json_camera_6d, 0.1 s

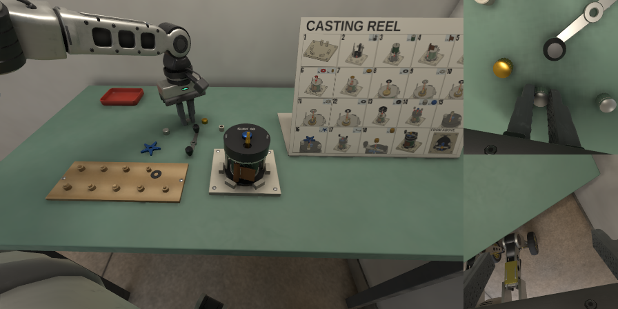R 465 5 177, 0 70 71, 93 26 -26, 110. L -130 -103 578, 0 70 71, -83 39 -39, 16. Base. Head 22 45. Camera 1204, 0 -70 -71
{"right": {"position": [0.465, 0.005, 0.177], "rotation": [0.371, -0.660, 0.653, 0.929, 0.264, -0.261], "gripper": 0.110}, "left": {"position": [-0.130, -0.103, 0.578], "rotation": [0.553, 0.593, -0.586, -0.833, 0.392, -0.390], "gripper": 0.016}, "base": [0.000, 0.000, 0.000], "head": [0.379, 0.790]}

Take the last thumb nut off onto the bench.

{"right": {"position": [0.465, 0.005, 0.177], "rotation": [0.371, -0.660, 0.653, 0.929, 0.264, -0.261], "gripper": 0.110}, "left": {"position": [-0.129, -0.102, 0.579], "rotation": [0.554, 0.593, -0.585, -0.833, 0.394, -0.389], "gripper": 0.000}, "base": [0.000, 0.000, 0.000], "head": [0.379, 0.790]}
